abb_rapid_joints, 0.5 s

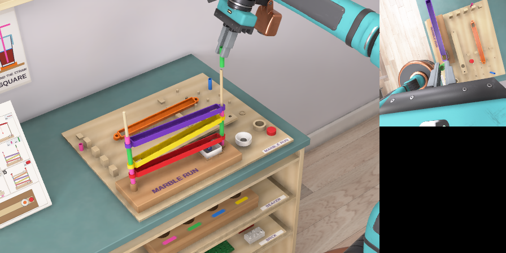R joints -5 -13 94 23 93 105, 524 127 353, 6 40 -91, 99 -14 0, 11. Camera -530 1051 1209, 63 -48 -62, -63 -77 -4
MoveAbsJ [-4.6,-12.6,93.8,23.5,92.6,105.2], vmax, fine, tool0;
g_MoveTo 11.2;

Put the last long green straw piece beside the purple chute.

MoveAbsJ [-5.1,-13.2,97.8,23.5,89.2,104.2], vmax, fine, tool0;
g_MoveTo 8.3;
